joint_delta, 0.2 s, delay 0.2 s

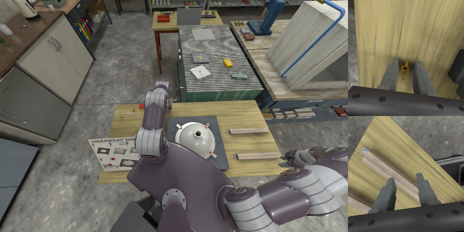R joints 34 71 2 70 0 37 -122, 481 -469 154, 0 0 -100, -100 3 0, 42. L joints 29 79 26 47 0 27 98, 460 411 12, 0 0 -100, -79 -61 0, 31. Torso joints 920. Base. Head 34 60. Camera -1 37 941, 41 28 -87, 56 -83 0

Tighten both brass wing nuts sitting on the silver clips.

R490491506513499491495500 L500485504510499502501470 B500500500 E500500
